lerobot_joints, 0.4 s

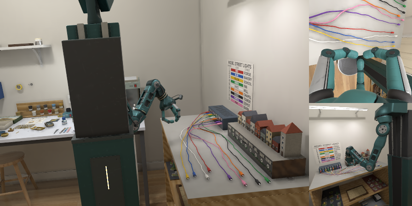R joints 48 17 120 -17 -104 139, 245 -361 127, -49 -31 -81, -81 52 29, 15, tips 0 -16 137, 14 8 137, -14 8 136. Torso joints 666. Base. Camera -1092 -119 572, 97 -9 -24, -11 -99 -7
{"j1.pos": 48.3, "j2.pos": 17.3, "j3.pos": 120.1, "j4.pos": -16.7, "j5.pos": -104.1, "j6.pos": 139.5, "grip.pos": 10, "thumb_x.pos": 0.0, "thumb_y.pos": -15.6, "thumb_z.pos": 136.6, "index_x.pos": 13.8, "index_y.pos": 8.0, "index_z.pos": 136.5, "middle_x.pos": -13.7, "middle_y.pos": 7.9, "middle_z.pos": 136.1, "t1.pos": 666.0, "forward.pos": 0.0, "left.pos": 0.0, "turn_left.pos": 0.0}

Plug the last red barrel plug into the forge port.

{"j1.pos": 48.1, "j2.pos": 17.4, "j3.pos": 119.8, "j4.pos": -16.9, "j5.pos": -104.0, "j6.pos": 139.6, "grip.pos": 10, "thumb_x.pos": 0.0, "thumb_y.pos": -15.5, "thumb_z.pos": 136.7, "index_x.pos": 13.9, "index_y.pos": 7.6, "index_z.pos": 136.5, "middle_x.pos": -13.8, "middle_y.pos": 8.0, "middle_z.pos": 136.1, "t1.pos": 666.1, "forward.pos": -69.5, "left.pos": 0.0, "turn_left.pos": -0.1}
